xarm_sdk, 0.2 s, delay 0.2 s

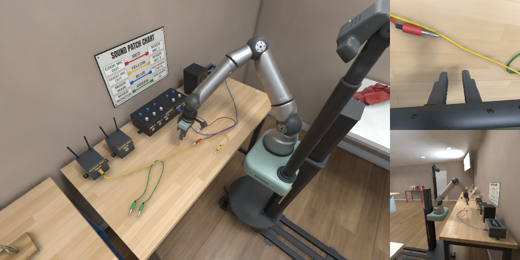R 452 309 71, 13 23 -96, -23 95 19, 22. Base. Camera -26 799 878, 42 -52 -74, -77 -63 1
arm.set_servo_cartesian([452.1, 308.7, 71.4, 168.6, 10.5, -168.3])
arm.set_gripper_position(173)
base.move(0.0, 0.0, 0.0)

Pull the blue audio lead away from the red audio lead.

arm.set_servo_cartesian([421.2, 212.8, 52.9, 177.6, 2.5, -159.7])
base.move(-0.1, 0.0, 0.0)
